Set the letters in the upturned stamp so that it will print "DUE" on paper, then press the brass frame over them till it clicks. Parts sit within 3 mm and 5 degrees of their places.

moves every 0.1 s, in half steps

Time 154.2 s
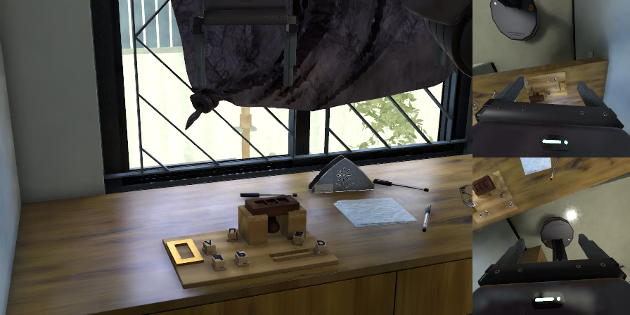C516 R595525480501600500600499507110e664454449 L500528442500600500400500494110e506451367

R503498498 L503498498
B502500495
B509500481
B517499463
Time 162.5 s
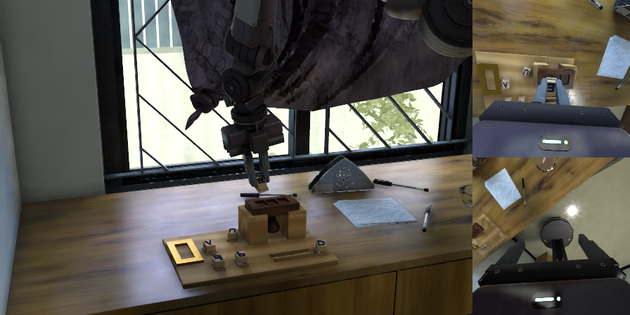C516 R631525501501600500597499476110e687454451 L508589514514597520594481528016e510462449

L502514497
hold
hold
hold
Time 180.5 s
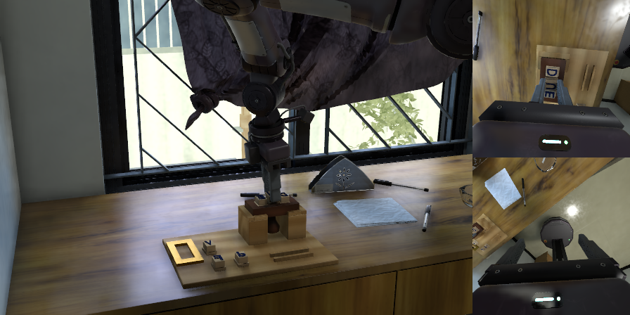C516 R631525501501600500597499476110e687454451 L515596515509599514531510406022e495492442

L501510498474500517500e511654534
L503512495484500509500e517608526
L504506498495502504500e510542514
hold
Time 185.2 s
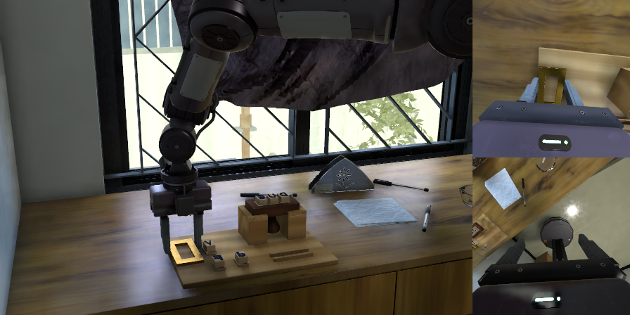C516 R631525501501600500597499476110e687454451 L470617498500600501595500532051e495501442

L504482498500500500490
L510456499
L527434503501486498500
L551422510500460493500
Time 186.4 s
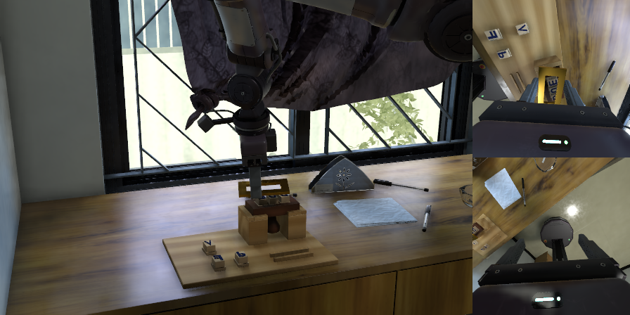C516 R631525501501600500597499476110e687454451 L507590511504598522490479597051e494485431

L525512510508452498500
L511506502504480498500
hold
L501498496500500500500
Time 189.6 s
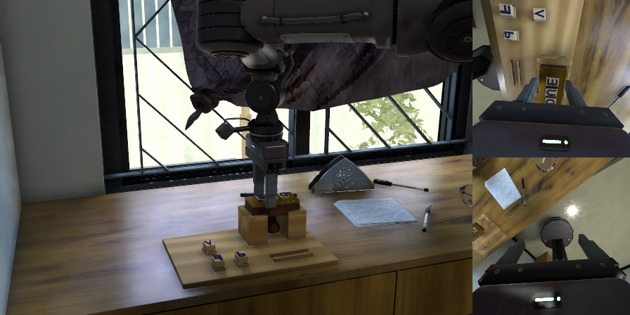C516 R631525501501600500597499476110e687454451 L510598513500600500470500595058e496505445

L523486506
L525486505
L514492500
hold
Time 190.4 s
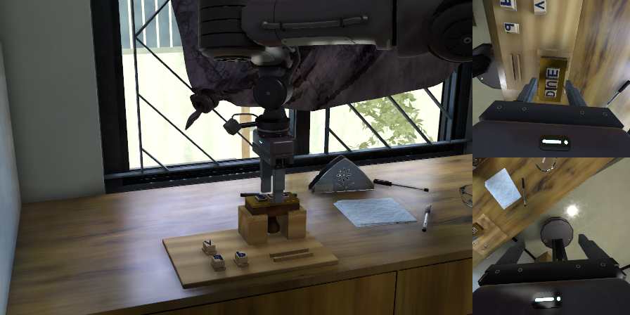C516 R631525501501600500597499476110e687454451 L514596515500600500470500595058e496507446

L502496497
hold
hold
hold
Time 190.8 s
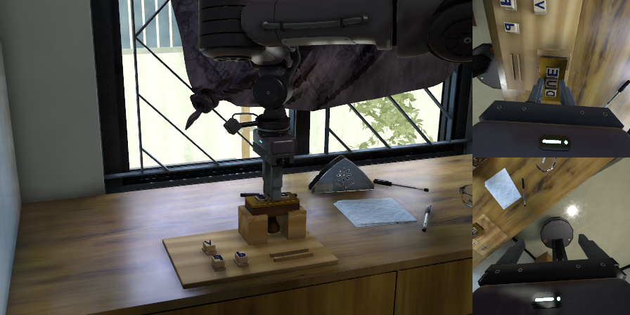C516 R631525501501600500597499476110e687454451 L514596515500600500470500595030e496506446

hold
hold
L501506498
L501516498
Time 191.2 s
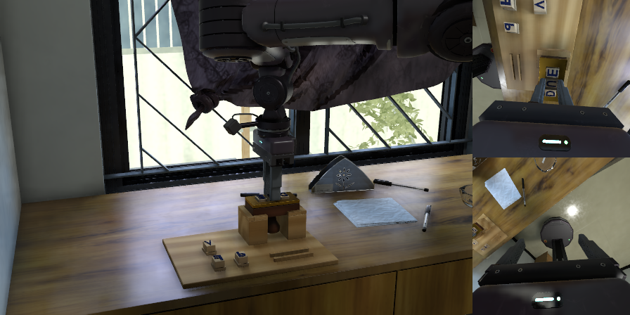C516 R631525501501600500597499476110e687454451 L514596515500600500470500595024e496507446

L502526497
L501536496
L499540497
L499544497
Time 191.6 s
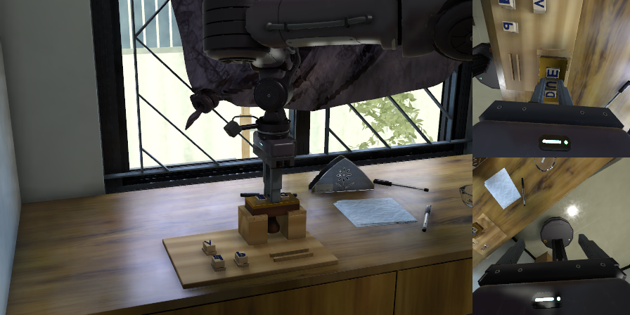C516 R632525500500600500597500476110e687454451 L514597515500600501470499595024e497508447

hold
hold
L501534496
L501516496
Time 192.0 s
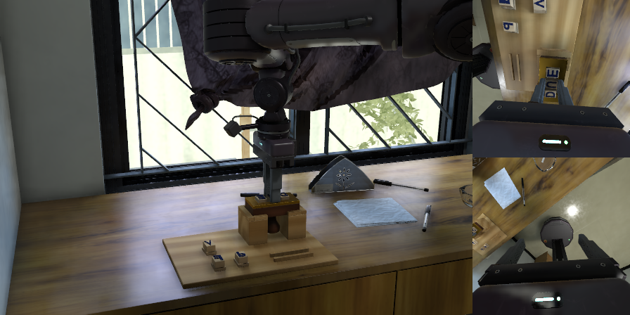C516 R631525500501600500597500476110e686454451 L514597515500600500470500595024e497508447

L501502496
L501492496
L501488496
hold
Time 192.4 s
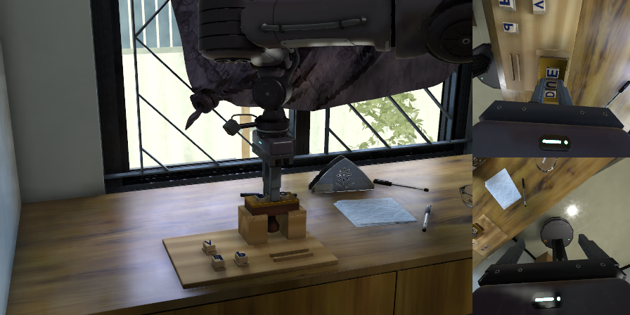C516 R630525501501600500597499476110e687454451 L514596515500600500470500595023e496507446

hold
hold
hold
hold
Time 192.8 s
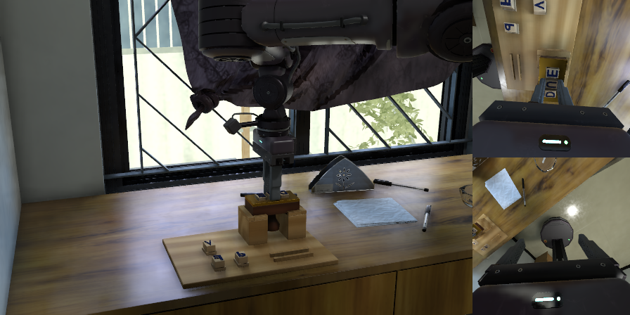C516 R631525501501600500597499476110e687453451 L514596515500600500470500595023e496506446

L502502497
L502508497
hold
hold
hold
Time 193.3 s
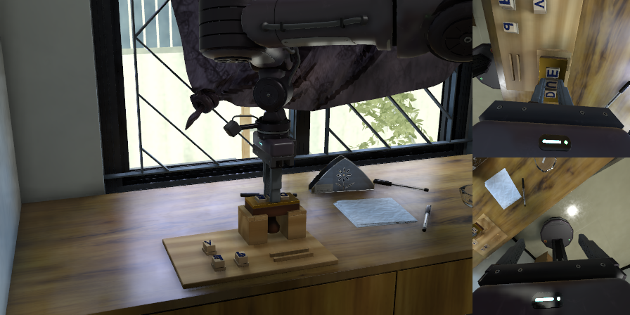C516 R631525501501600500597499476110e687453451 L514597515500600500470500595023e496507446

hold
L502500497500500500519
hold
hold
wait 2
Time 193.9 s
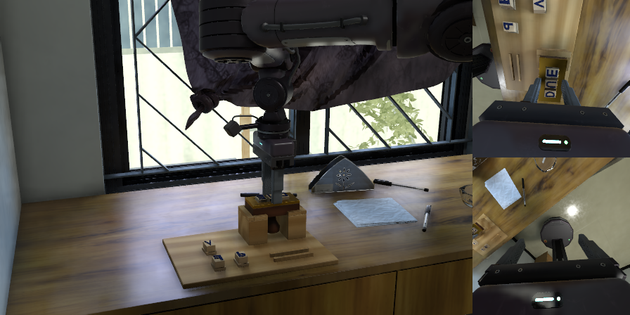C516 R631525501501600500597499476110e687454451 L514597515500600500470500595042e496507446

hold
L501496496
L501476496
L502450497502500501500
L507426493510500507500
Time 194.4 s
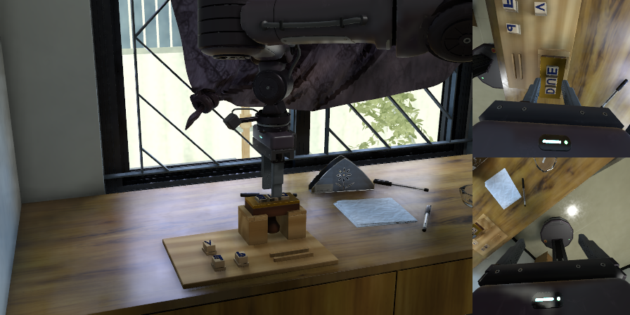C516 R631525501501600500597499476110e687454451 L514592515500600500470499595042e496505445

L510412485517500514500
L513416480519500518500
L516432480519498518500
L511462488512500511500e496488481
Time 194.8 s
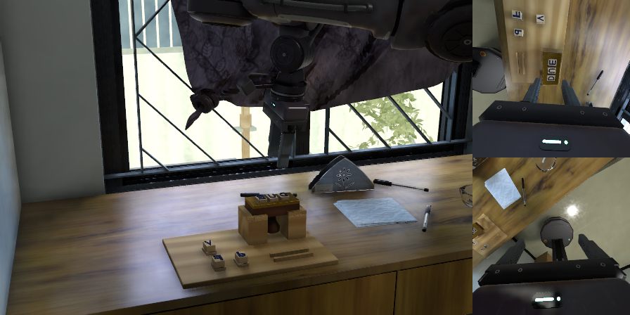C516 R631525501501600500597499476110e687454451 L517574511487598515471482594042e494493437

L503490495503500502500
hold
hold
L502498497
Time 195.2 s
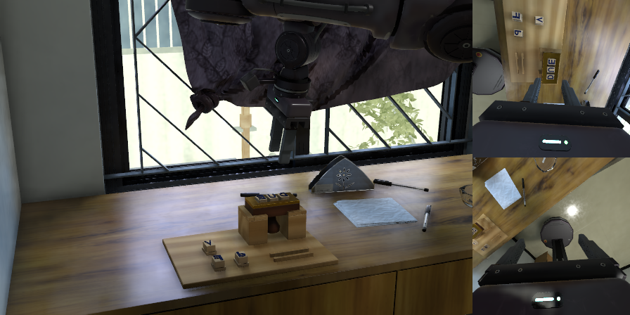C516 R631525501501600500597499476110e687454451 L517574511486598516471481594042e494494436

hold
L503496495
L502496497
hold
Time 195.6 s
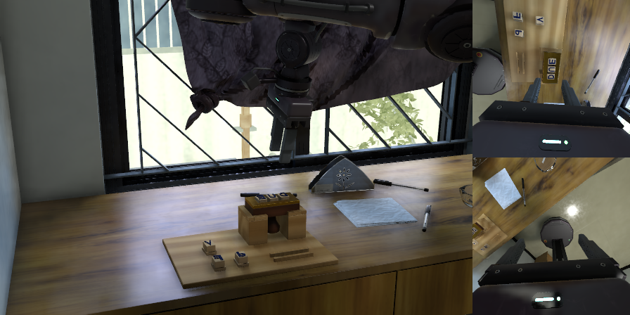C516 R631525501501600500597499476110e687454451 L517573511486598516471481594042e494494436

hold
L502498497
hold
hold
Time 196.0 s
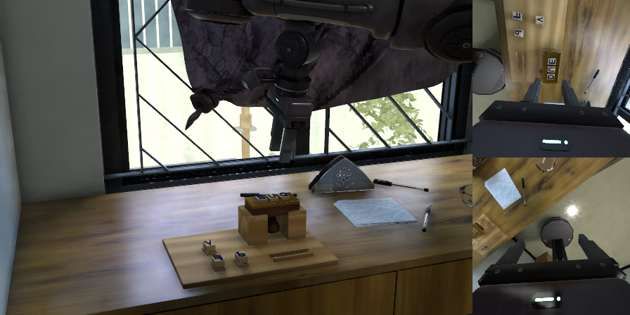C516 R631525501501600500597499476110e687454451 L517573511486598516471481594042e494494436

hold
hold
hold
hold
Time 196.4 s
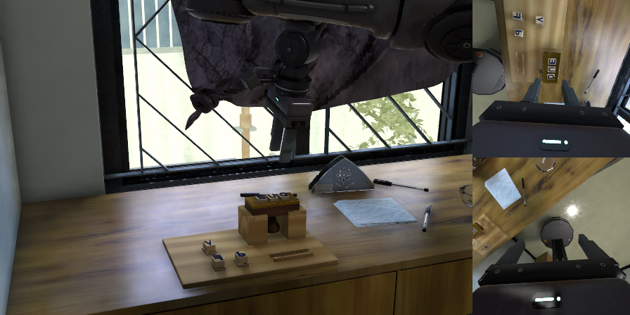C516 R631525501501600500597499476110e687454451 L517573511486598516471481594042e494493436

hold
hold
hold
hold
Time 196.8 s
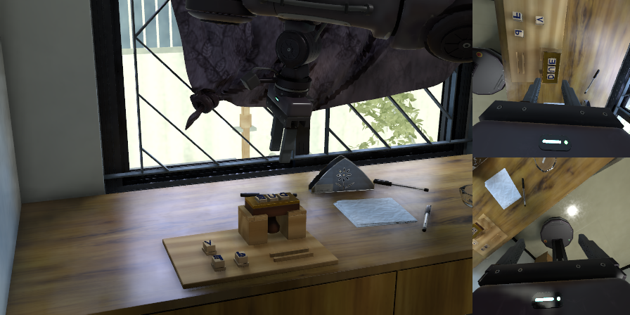C516 R631525501501600500597499476110e687454451 L517573511486598516471481594042e494493436

done
